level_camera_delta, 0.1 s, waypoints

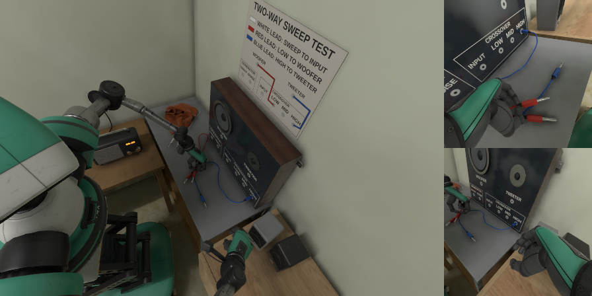R 93 789 194, -21 92 32, 66 -11 74, 19, tips 15 30 124, 21 64 125, 4 64 125, -12 65 122, -28 67 109. L -59 921 548, -16 94 -32, -99 -14 7, 0, tips 17 -36 107, 19 -53 108, 6 -44 64, -10 -42 57, -22 -41 52. Base. Camera 948, 7 79 61, 100 -8 0

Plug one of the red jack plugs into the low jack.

R500500500500500500500t500499500i500500500m500499500r500501500l500500500 L522496483496449504500t500495498i501505497m500500500r500499500l501501501 B500500500
